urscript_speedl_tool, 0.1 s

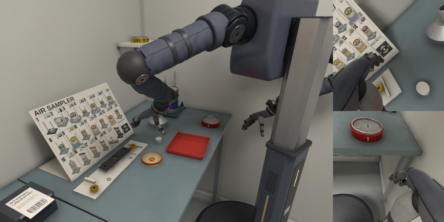R 477 585 1066, -25 93 -28, -59 8 80, 96, tips 15 -12 123, 21 106 124, 4 106 125, -13 107 122, -28 104 102. L -81 489 905, 0 100 0, 85 0 -53, 96, tips 15 31 112, 21 -124 112, 4 -124 113, -12 -125 110, -29 -121 89. Camera 572, 0 40 92, 100 1 0

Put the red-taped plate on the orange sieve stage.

speedl(in_tool([0.000, 0.000, 0.000, 0.00, 0.00, 0.00]), a=5) # right
rq_move(0) # right
set_thumb([0.000, 0.000, 0.000]) # right
set_index([0.000, 0.000, 0.000]) # right
set_middle([0.000, 0.000, 0.000]) # right
set_ring([0.000, 0.000, 0.000]) # right
set_little([0.000, 0.000, 0.000]) # right
speedl(in_tool([-0.188, 0.141, 0.033, -0.03, 0.00, -0.22]), a=5) # left
rq_move(0) # left
set_thumb([0.000, 0.000, 0.000]) # left
set_index([0.000, 0.000, 0.000]) # left
set_middle([0.000, 0.000, 0.000]) # left
set_ring([0.000, 0.000, 0.000]) # left
set_little([0.000, 0.000, 0.000]) # left
